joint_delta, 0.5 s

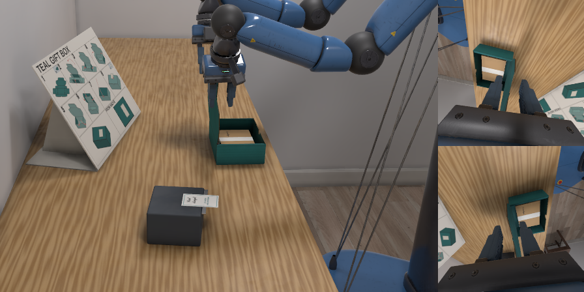R joints -2 31 78 21 -108 -79, 606 -122 995, -2 34 -94, -100 3 3, 34. L joints -2 30 78 21 -107 -79, 605 123 993, -1 -34 -94, 100 5 -3, 34. Torso joints 767. Base. Camera 792 1488 1492, -12 -90 -41, -99 12 4

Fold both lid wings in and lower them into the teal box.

R486492452492559478468 L486496445493555473469 B500500500
